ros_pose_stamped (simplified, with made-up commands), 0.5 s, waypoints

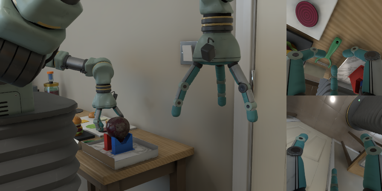R 397 -348 251, 0 0 -100, 0 100 0, 142, tips 0 -82 147, 71 41 147, -71 41 147. L 505 289 51, 0 0 -100, 87 -50 0, 47, tips 0 32 133, 27 -16 132, -27 -16 132. Base. Camera -84 -739 386, 60 78 -17, 79 -61 -3
right_pose: {position: {x: 0.3969, y: -0.3477, z: 0.2508}, orientation: {x: 0.000, y: -1.000, z: -0.001, w: 0.001}}
right_gripper: {position: 0.1421}
right_thumb: {thumb_x: 0.0000, thumb_y: -0.0818, thumb_z: 0.1467}
right_index: {index_x: 0.0707, index_y: 0.0408, index_z: 0.1467}
right_middle: {middle_x: -0.0707, middle_y: 0.0408, middle_z: 0.1467}
left_pose: {position: {x: 0.5048, y: 0.2892, z: 0.0506}, orientation: {x: 0.867, y: 0.499, z: -0.001, w: 0.000}}
left_gripper: {position: 0.0467}
left_thumb: {thumb_x: 0.0000, thumb_y: 0.0316, thumb_z: 0.1330}
left_index: {index_x: 0.0268, index_y: -0.0156, index_z: 0.1322}
left_middle: {middle_x: -0.0272, middle_y: -0.0157, middle_z: 0.1324}
base: {forward: 0.0000, left: 0.0000, turn_left: 0.000}

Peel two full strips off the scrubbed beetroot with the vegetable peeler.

right_pose: {position: {x: 0.3970, y: -0.3475, z: 0.2509}, orientation: {x: 0.000, y: -1.000, z: -0.001, w: 0.001}}
left_pose: {position: {x: 0.5044, y: 0.2890, z: -0.0010}, orientation: {x: 0.867, y: 0.499, z: -0.001, w: 0.001}}
left_gripper: {position: 0.0472}
left_thumb: {thumb_x: 0.0000, thumb_y: 0.0317, thumb_z: 0.1329}
left_index: {index_x: 0.0275, index_y: -0.0156, index_z: 0.1321}
left_middle: {middle_x: -0.0275, middle_y: -0.0159, middle_z: 0.1319}
base: {forward: -0.0001, left: 0.0002, turn_left: 0.000}
